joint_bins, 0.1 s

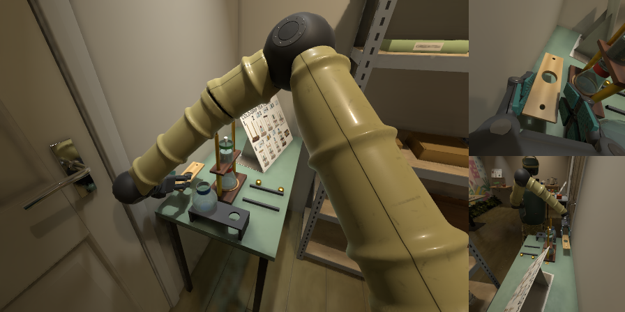R joints 127 -7 56 108 71 82 135, 699 176 811, 78 -29 -55, -35 -94 0, 57. Torso joints 404. Head -3 33. Camera 139 -5 1273, 84 -4 -54, -5 -100 0

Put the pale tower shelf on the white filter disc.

134 136 130 131 128 125 119 108 128 128 128
